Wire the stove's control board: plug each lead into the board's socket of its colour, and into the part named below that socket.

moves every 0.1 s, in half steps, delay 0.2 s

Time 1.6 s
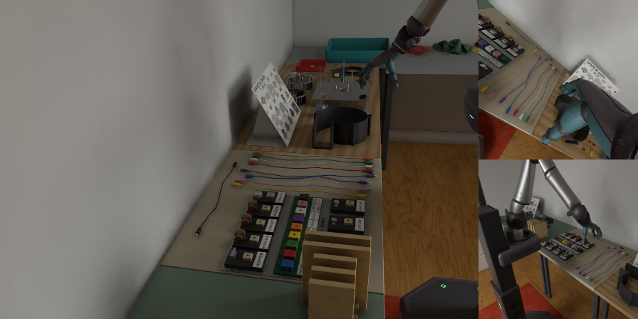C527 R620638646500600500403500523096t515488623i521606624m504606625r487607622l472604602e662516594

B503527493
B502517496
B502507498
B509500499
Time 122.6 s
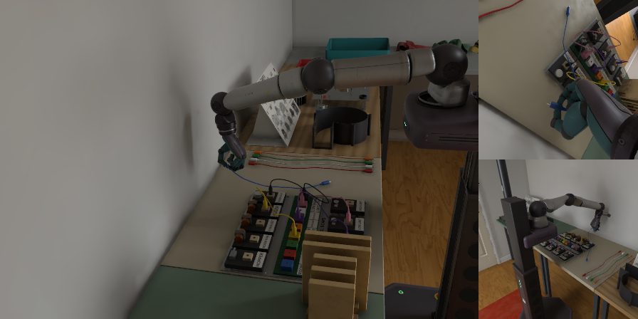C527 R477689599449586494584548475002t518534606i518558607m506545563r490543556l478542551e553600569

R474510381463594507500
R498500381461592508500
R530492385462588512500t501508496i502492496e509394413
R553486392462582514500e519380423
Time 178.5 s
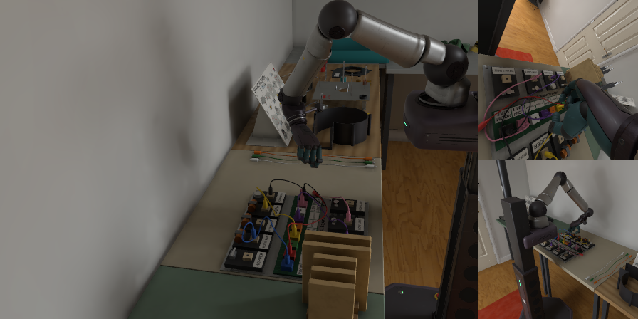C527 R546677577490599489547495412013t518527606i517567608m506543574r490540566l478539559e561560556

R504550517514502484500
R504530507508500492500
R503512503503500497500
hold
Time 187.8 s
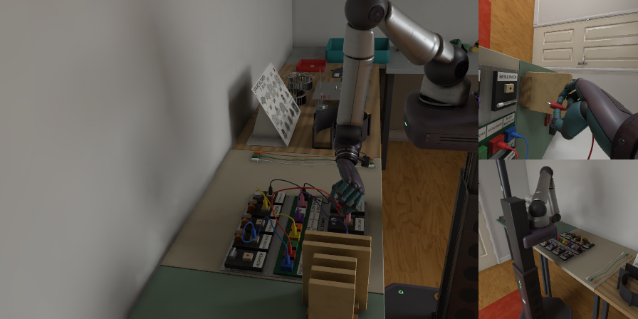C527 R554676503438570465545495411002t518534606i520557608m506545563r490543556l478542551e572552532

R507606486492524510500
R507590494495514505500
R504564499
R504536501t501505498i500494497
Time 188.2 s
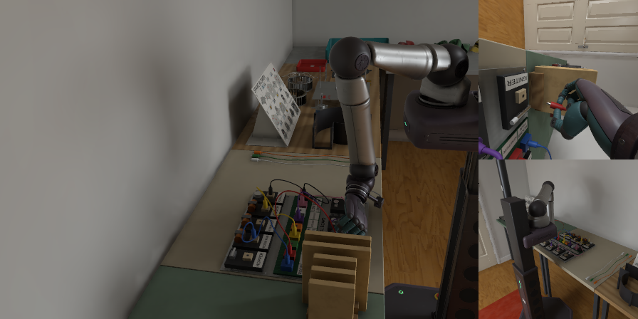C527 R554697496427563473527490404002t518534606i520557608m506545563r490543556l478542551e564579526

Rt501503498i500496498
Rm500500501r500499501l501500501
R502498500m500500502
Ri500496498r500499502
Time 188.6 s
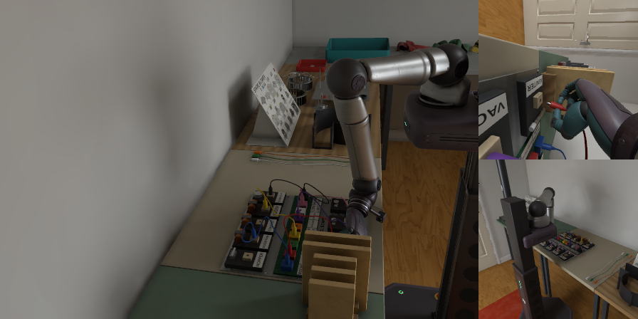C527 R554705496426562474525490404002t518534606i519557608m506545563r490543556l478542551e562589526

hold
R505504503
R510510506
R512516507
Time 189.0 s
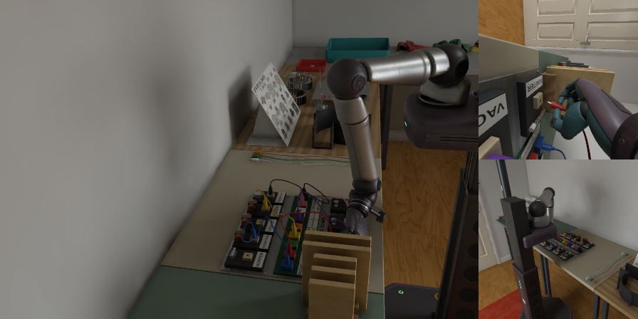C527 R554705496426562474525490404002t519534606i518558608m506545565r490542558l479542552e562589526

R512518505
R509514504
R511508501
R513502503
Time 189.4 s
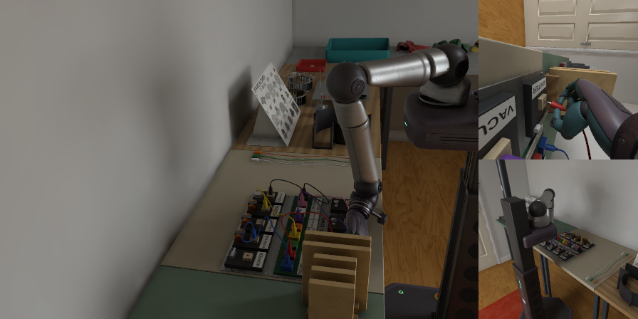C527 R555708497426562474525490404002t519534606i518558608m506545565r490542558l479542552e562592526

R517500504
R517502504i501495497
Rt501504499i501494497m500500499r500500499
R506500500t500506498i501493497r500501499l500500499
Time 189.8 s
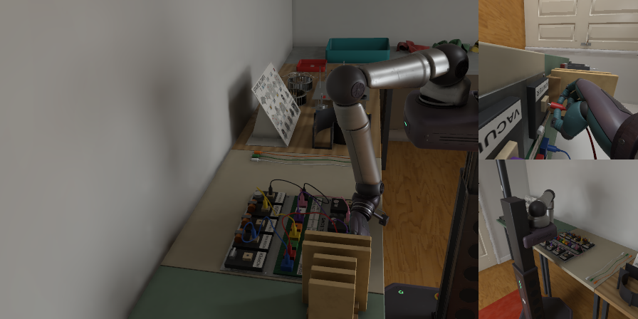C527 R557708497426562474525489404002t518534606i518558608m506545565r490542558l479542552e562593525

Rt500507497i501492496r500501498
Ri502492496m500500499
Rt502508496i502491495
Rt502512494i503488493r499500500
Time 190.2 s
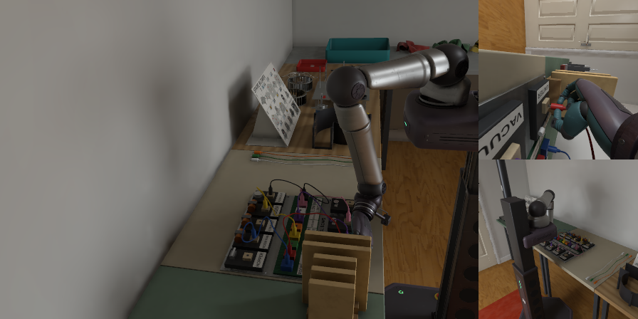C527 R558709497426562474525490404002t517534606i518558608m506545564r490543557l478542551e562594525

Rt503521488i504480487m500500501r500499501l500500501
R503500503t504527482i503476481r500500501
R501502506t505527481m500501500
R501504504t506525483i503476481r500501499l500500499
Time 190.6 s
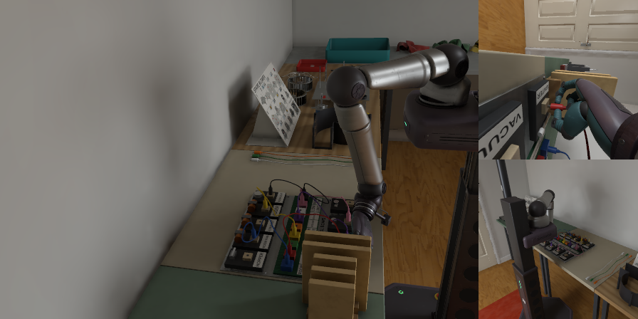C527 R558709497426562474525489404002t516534606i525557608m506545563r490543556l478542551e562594525

R500512502t506521487i504479485m500501498r499501498l500501498
R502520501500500502500t505517491i504482489m500501497
R502522501499500504500m500500498
R502522501499500504500t505519488i504480486
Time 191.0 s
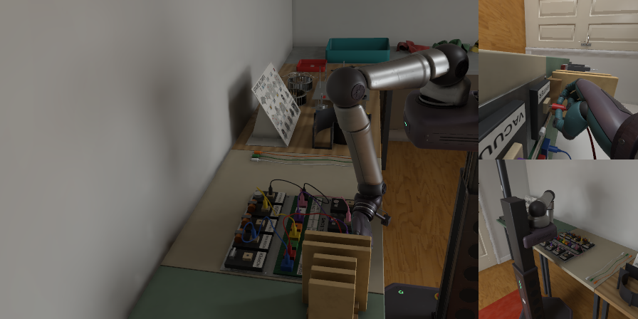C527 R558709497426562474525489404001t515535606i519557609m506546563r490543556l478542551e562595525

R500518500501500498500t506522487i505478484m500499501l501499501
R500514500504500491500t507524484i506476481
R500512502502500493500t508526483i506474479
R502510501500500500500t508526482
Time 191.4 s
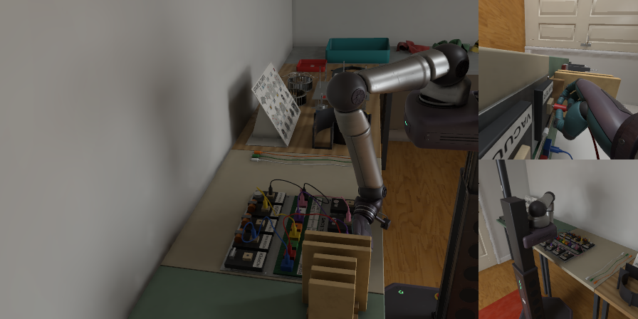C527 R558711497425560474525489404001t513535605i518558609m506545561r489544555l478542550e562598525

R502504501
R502500501
R502498501
R502496501
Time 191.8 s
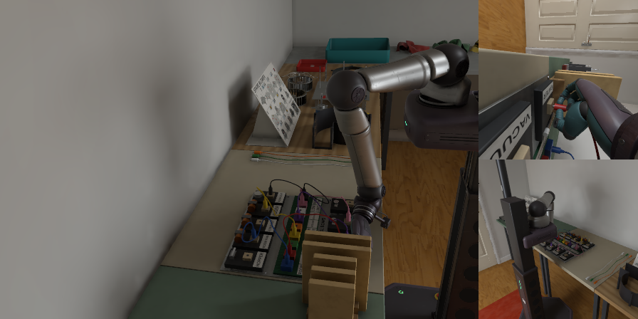C527 R558711497426562474525489404001t513536605i518558609m506545562r489544555l478542551e562597525

hold
hold
R502500501500500506500t507524483i506475480
R504502501501500510500t506521487i505479485m500501498r500501498l500501499
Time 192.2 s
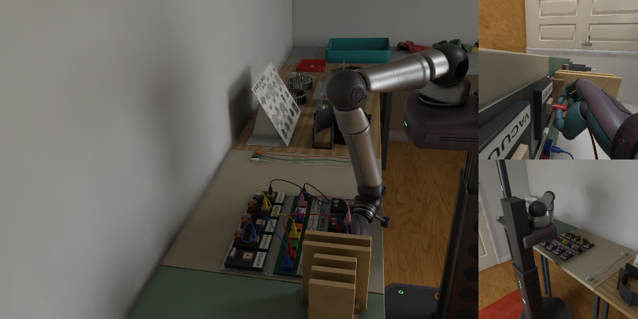C527 R558711497426562474525490404001t514535606i518558609m506545562r489544555l478542551e562596525

R504508499t505517490i504482488
R502514500m500500499r500500499
R502520500t505520488i505480486m500500501
R502522501500500500500t505522486i505478483r500500501l501499501
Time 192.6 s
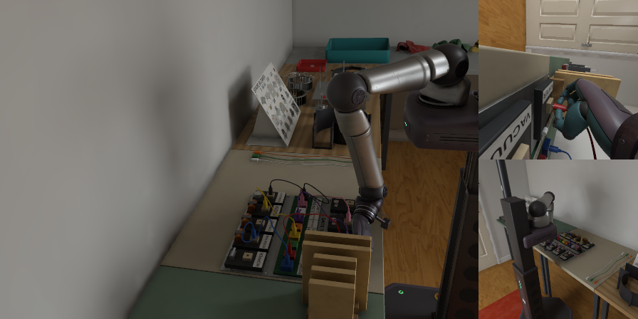C527 R558711497423559474525491404001t515535606i518557609m506546561r490544554l478543550e563598525

R504522501499500502500t507524484i506476481m500500502r500500501
R503516503499500504500t508526482i506474479
R502510501502500500500
R500508502504500493500
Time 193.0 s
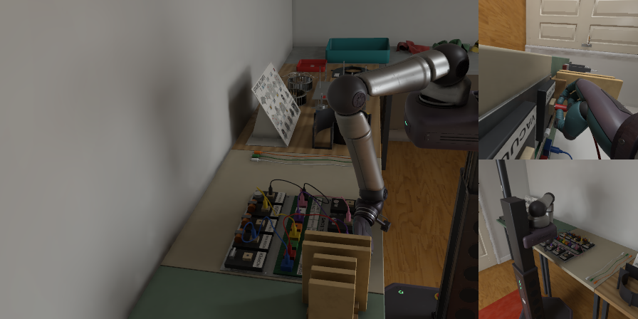C527 R558713497423558474525490404001t513535605i518557608m506546562r490544555l478542550e563600525

R500504502502500493500
R502500501500500500500
R502498501
R502496501
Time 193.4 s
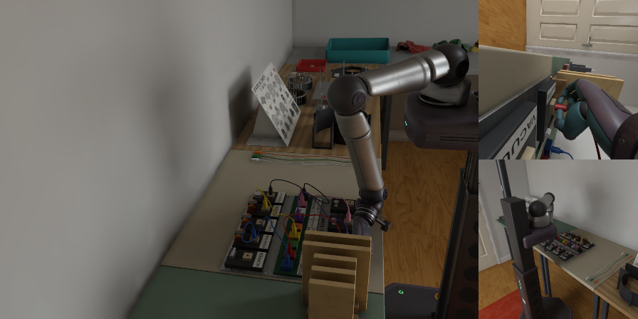C527 R558713497424559474525491404001t513536605i518557609m506546563r490544555l478542550e563599525

hold
Rt508525483i506475481
Rt506521486i504478484m500500499r500500499l500501500
Rt506517490i504482488m500500498r500501498l500501499
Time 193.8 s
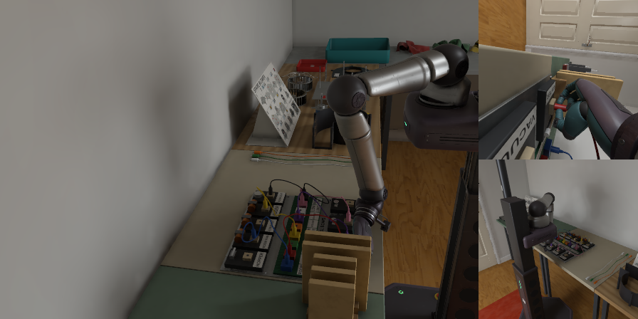C527 R558712497423558474525491404001t514536606i519557609m506546563r490544555l478542550e563599525

Rt505513493i503486492
Rm500500499r500500499
R502504500m500500501r500500501l500499501
R500508500
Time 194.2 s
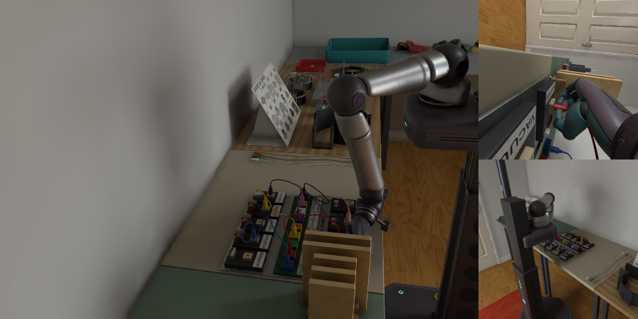C527 R558712497423558474525491404001t514535606i518557609m506546561r490544554l478543550e563599525

R500514500t504515491i504485490r500500501
R500518500t504518490i504482489l501500501
R500518500500500502500t505520488i504480486
Rt507522487i505478484
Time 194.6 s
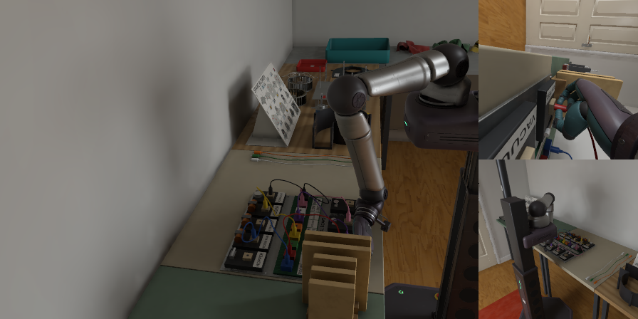C527 R558712497423558474525491404002t514535606i518557609m506546562r490544555l477542550e563600525

R500516500501500498500t508524485i506476482
R500514500502500493500t508526483i506474479
hold
R500514500502500500500
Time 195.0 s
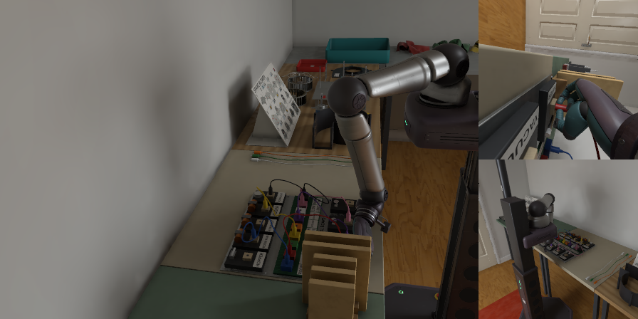C527 R558713497422557474525490404001t513535605i518557609m506546562r490544556l478542551e563601525

R500508500
R500502498
R500498498
hold
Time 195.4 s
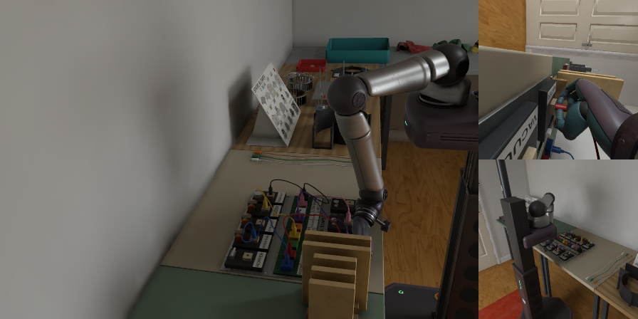C527 R558713497423559474525491404001t513536605i518558609m506546562r490544556l478542551e563600525

R500498498
hold
hold
Rt507524485i506477482m500499502r500499501
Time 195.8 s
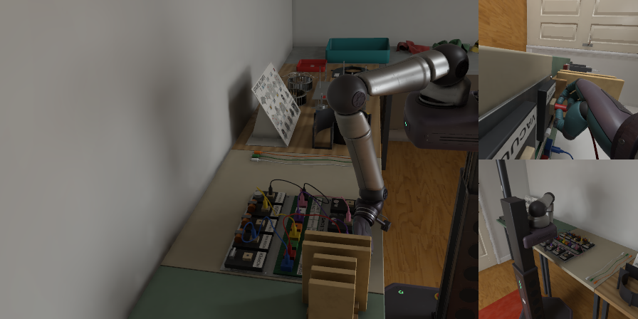C527 R558713497423559475525491404001t514535606i519557609m506546562r490544556l478542551e563599524

R502500500t505512494i502491492m500499505r500499502l500499501
Rt503494500i499508498m500497508r500496506l500499504
R502500500498500500500t502487501i498515499m500500507r500497509l501498505
R502500500t502485501i498517500m500500504
Ri499511501m500500503r500500505l500499502
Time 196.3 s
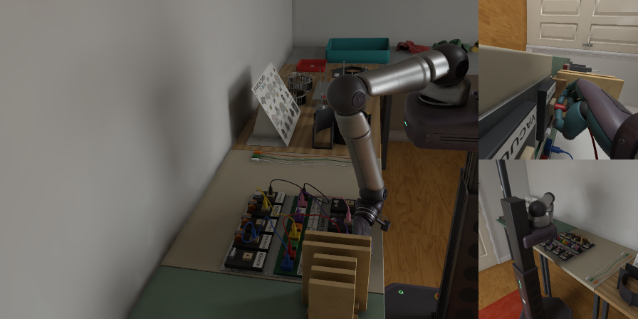C527 R558713497423559475525491404003t516533605i518560607m506543568r490541559l478541553e563599524

Rt500496500i499503500m500500503r500500503l500500502
Ri500499500m500500504r500501503
R505488503t500501500m500500505
R514468507m500501505l500500502
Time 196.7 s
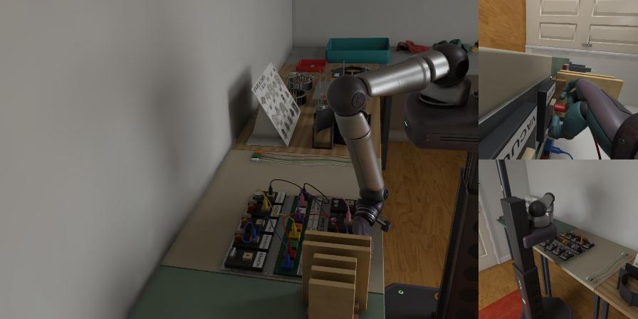C527 R558712497423558474525490404023t517520606i516574607m506543571r490540566l478540557e563600525

R526442512501496496500m500501505
R536424520500492485500m500500501
R542412528504480468500m500500499r500500499l501499501
R545406538506468445500
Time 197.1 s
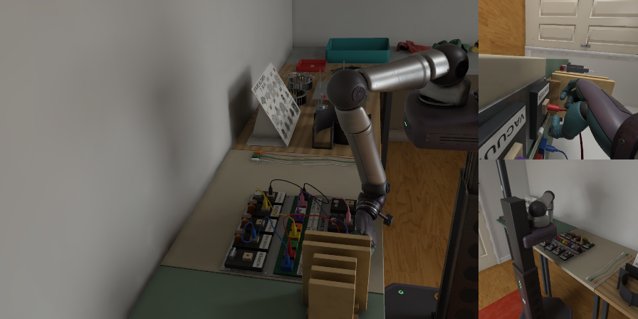C527 R561706498424560473526490404022t517521606i517573607m506544576r490541568l478540559e563596525

R546400552512456427500m500500498e536324528
R548398576520448416500e565342489
R550400601528446414500e581390446
R549410628535446419500e563440447
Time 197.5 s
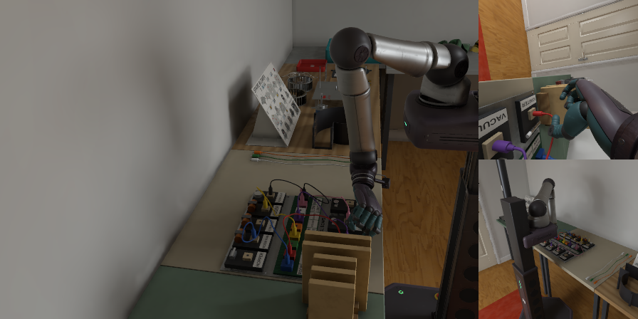C527 R570691504454581463540483410022t517521606i517573607m506544575r490541567l479539560e565571529

R545424652536450425500e527480475
R538446674538458439500e493510504
R533468686535466452500e470532520
R530486689529478468500e455544534
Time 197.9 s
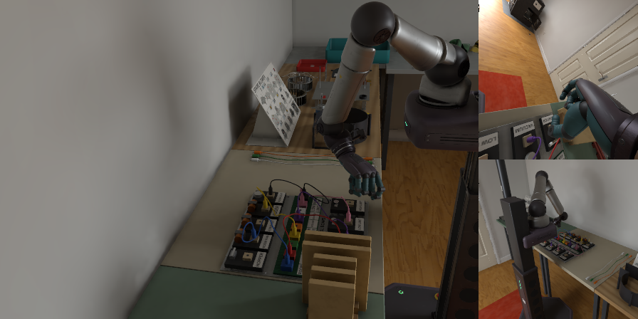C527 R580676526506596474557475422022t517521606i517573607m506544574r490541567l479539560e575556522

R528498689524488481500e447550553
R530506690521498493500e444550572
R534510689517504502500e443550593
R542514689516508506500
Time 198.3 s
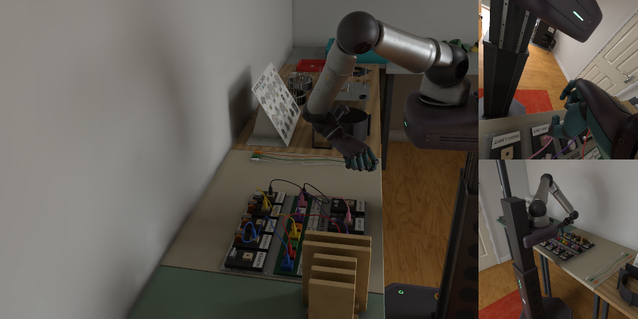C527 R585674559526596492562477425022t517521606i517573607m506544574r490541567l479539560e569562528

R546520687515510511500
R553526683515510509500
R558536679515510509500
R565550673514508505500
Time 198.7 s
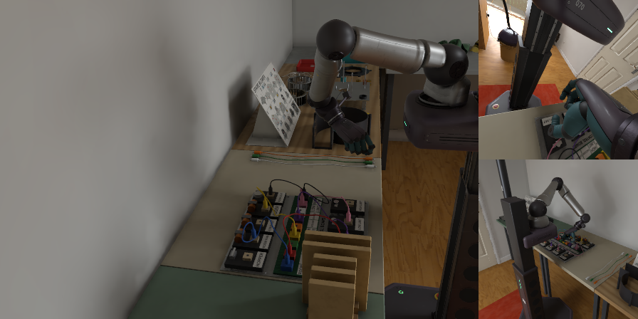C527 R592676592522598499558486420022t517521606i517573607m506544574r490541567l479539560e559570546

R569564664515506502500
R570580643516502498500
R566592619517500494500
R558598590516498490500
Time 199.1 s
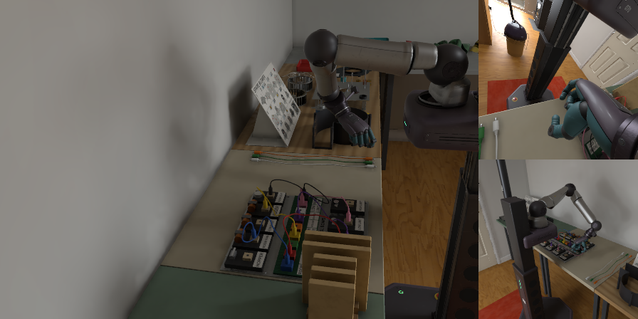C527 R602685621520598506554494416022t517521606i517573607m506544574r490541567l479539560e555581572

R550600568516496490500
R542592545514496490500
R535580530512496491500
R520552515
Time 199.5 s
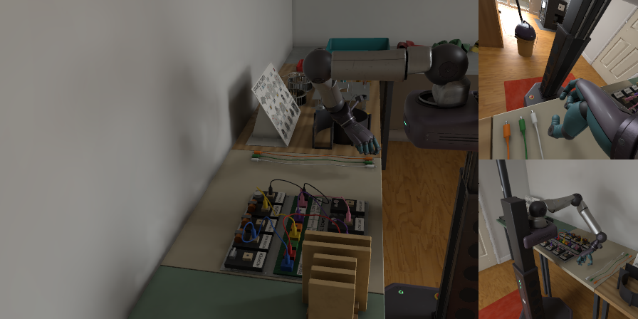C527 R612702638525596515555498416022t517521606i517573607m506544574r490541567l479539560e556598587

R510526508
hold
hold
hold
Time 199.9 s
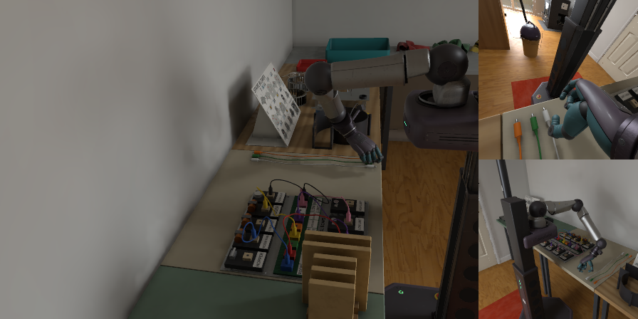C527 R616710641529594519556500417022t517521606i517573607m506544574r490541567l479539560e557608589

hold
hold
R500500498
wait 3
R499510504500524500500
R499524511500544500500
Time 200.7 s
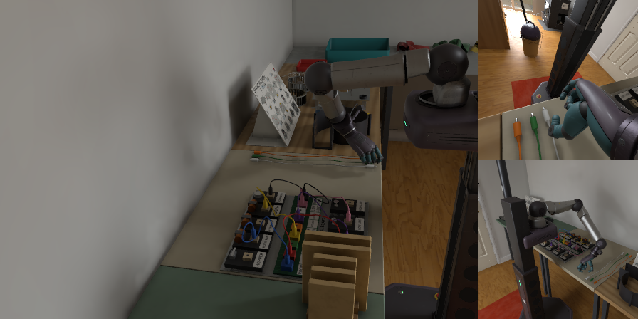C527 R616711641528594519556500417022t517521606i517573607m506544574r490541567l479539560e557608589

R511542518500542500500
R525550518
R525544510
R515530502500504502500
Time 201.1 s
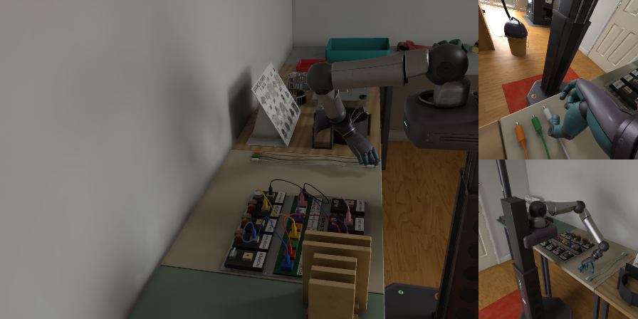C527 R616714642532594513540500408022t517521606i517573607m506544574r490541567l479539560e560611597

R501518496500516502500
R492510494502534500500
R489506490500546500500
R489504488500550500500
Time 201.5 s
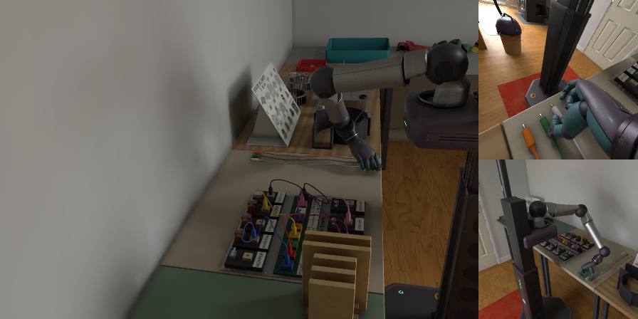C527 R618720643532594512534500406022t517521606i517573607m506544574r490541567l479539560e564616602

R489504488500552502500
R489504488500552500500
R487504491500552500500
R489504490500548500500
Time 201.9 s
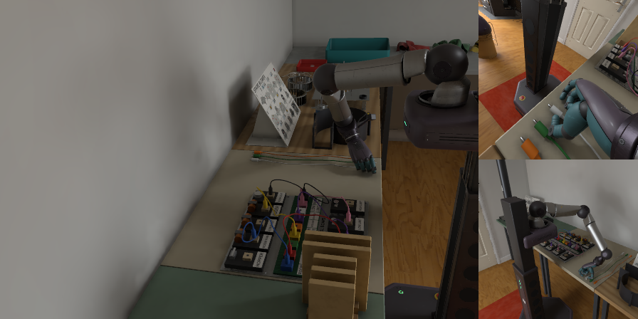C527 R616722641534594502506500400022t517521606i517573607m506544574r490541567l479539560e567615609

R492504492500534502500
R497502495
hold
hold
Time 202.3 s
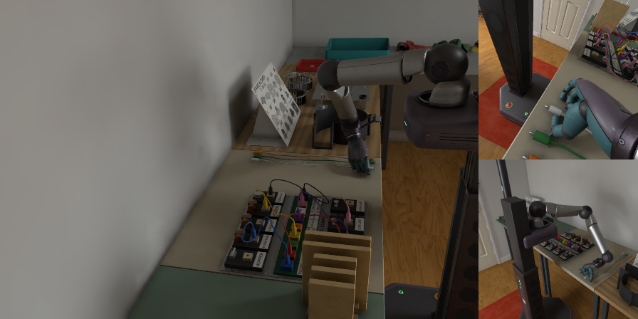C527 R614722639534594493478500403022t517521606i517572607m506544574r490541567l479539560e571614615

Rt500502500i500498500
Rt500505500i500496500
hold
Ri501496500
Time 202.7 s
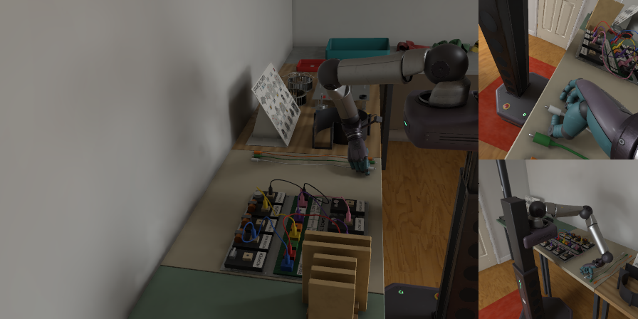C527 R614722639533594492475500403022t517521606i517572607m506544574r490541567l479539560e572614616

Ri501496500
Rt500502500i501496500
Rt499497500i500496500
Ri500496500
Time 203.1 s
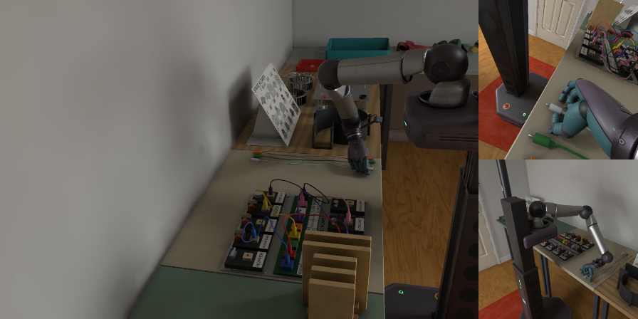C527 R614722639533594492475500403015t518526606i518567607m506544574r490541567l479539560e572614616

Ri500496501
Ri500496501
Ri501496501
Ri501495500
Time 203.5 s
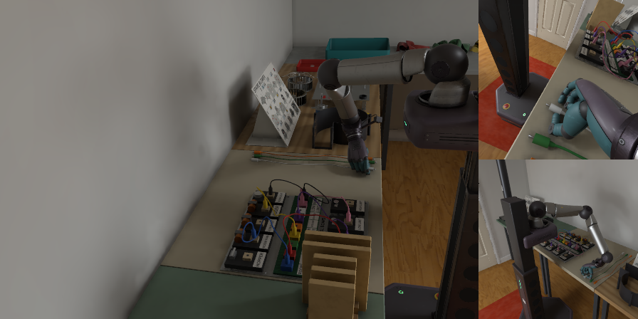C527 R614722639533594492476500403014t517524606i518562607m506544574r490541567l479539560e572614615

R502500501500500500500i501495500
Ri500495500
Ri500495500
Ri500495500
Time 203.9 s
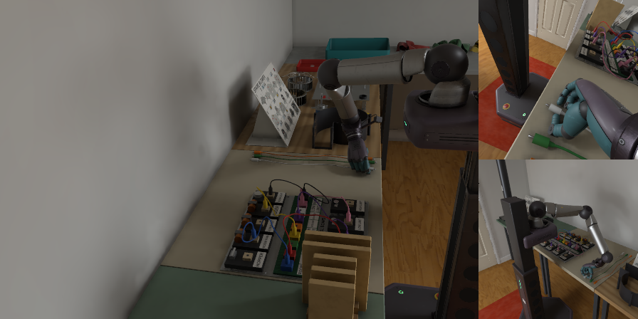C527 R614722639533594492476500403012t517523606i519557608m506544574r490541567l479539560e572614615

Rt500503500i500498499r500500499l500500499
Rt501505500i501497498m500500497r500500497l500500498
R501500498l501500497
Rm500500497r500500497
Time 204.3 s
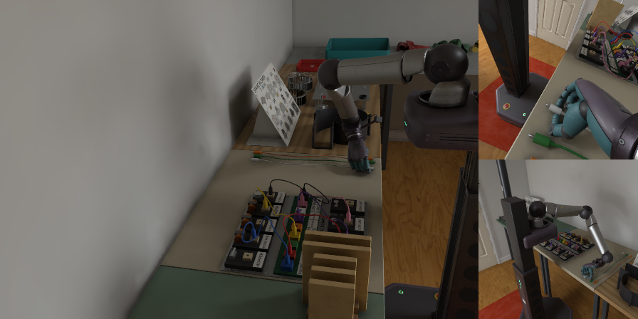C527 R614722639533594492476500403009t517523606i519552608m506544574r490541567l479539560e572614616

Rt500503499i500496498m500500497r500500497l501500497
Rm500500497r500500497
R502498500m500500497r500500497l500500498
R501484498m500500497r500500497l500501498
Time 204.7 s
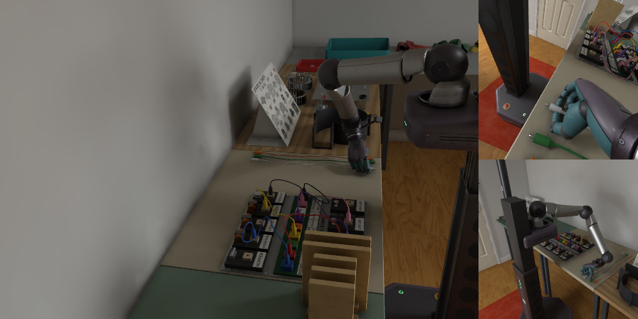C527 R614722639533594492476500403006t518527606i519552607m506544570r490540563l479539556e572614615

R500464494
R497442486500502500500
R494426477502504500500m500501499r499501499l500501499
R487418458510516498500
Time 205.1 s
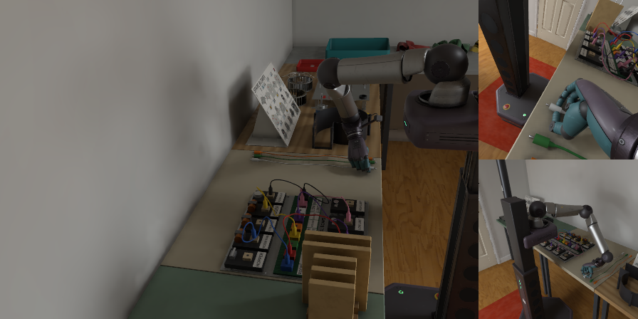C527 R614720639533594492476500403005t517528606i519552608m507544567r490540560l479540554e571612615

R480414437517530494500
R468418409526544489500r500501499e446406402
R460426384531552484500i501495497m500500499e445406372
R452442360535558475500t499503499i501494497m500500498r500501498l500501499e449410340
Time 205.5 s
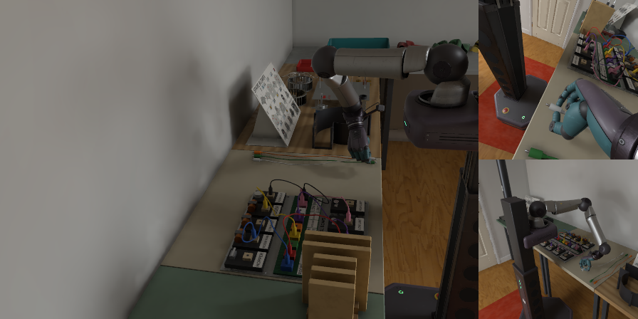C527 R612707633534594494468505406005t517528606i519552608m507545566r490541559l479541553e565600609

R448456344535564468500t500504498i502493496e461414314
R445470334535568460500t500505498m500500498r500501498l500501499
R444480331532572457500i501491495
R444490331528574456500l500500499
